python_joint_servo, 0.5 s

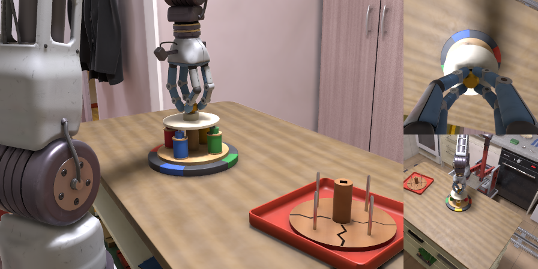R joints -35 6 114 0 60 -76, 666 247 137, 1 1 -100, -35 94 0, 4, tips 19 -9 147, 18 11 148, -18 13 147, -18 -14 147. Torso joints 323. Base. Camera 251 -664 373, 42 86 -30, 89 -44 -4
arm.servo_j([-0.605, 0.110, 1.982, 0.001, 1.041, -1.321])
arm.gripper.move(0.004)
arm.move_thumb(0.019, -0.009, 0.147)
arm.move_index(0.018, 0.011, 0.148)
arm.move_middle(-0.018, 0.013, 0.147)
arm.move_ring(-0.018, -0.014, 0.147)
torso.move(0.323)
base.move(0.000, 0.000, 0.000)

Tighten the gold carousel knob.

arm.servo_j([-0.605, 0.111, 1.982, 0.001, 1.040, -1.320])
arm.gripper.move(0.000)
arm.move_thumb(0.018, 0.003, 0.142)
arm.move_index(0.018, -0.007, 0.140)
arm.move_middle(-0.018, -0.004, 0.140)
arm.move_ring(-0.018, -0.001, 0.141)
